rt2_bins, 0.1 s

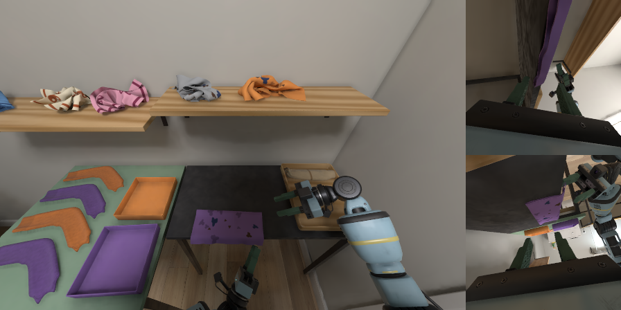R 459 -163 110, 1 87 -49, -100 2 1, 45. L 358 -80 -18, 82 -44 36, -41 -1 91, 55. Base. Head 0 42. Camera 173 0 608, 74 0 -67, 0 -100 0

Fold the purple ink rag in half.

0 128 128 128 128 128 128 151 131 127 130 128 128 128 128 128 128 128 128 128
